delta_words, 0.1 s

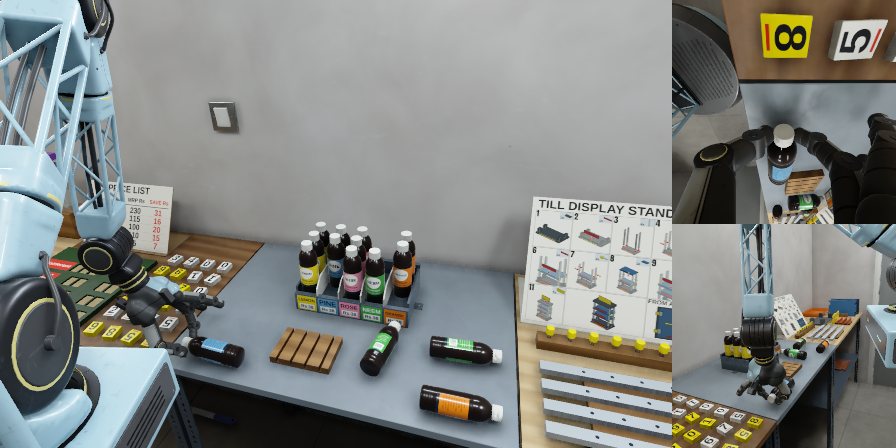R -389 680 751, 37 93 1, 31 -14 94, 22, tips 0 -24 175, 30 112 167, 0 21 178, -30 113 167. Base. Camera 717, -3 47 88, 100 6 0

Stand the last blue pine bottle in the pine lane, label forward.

R right 8 up 26 near 3 cw 1 tipleft 1 close 15t500506498i500492505m500489497r500492505
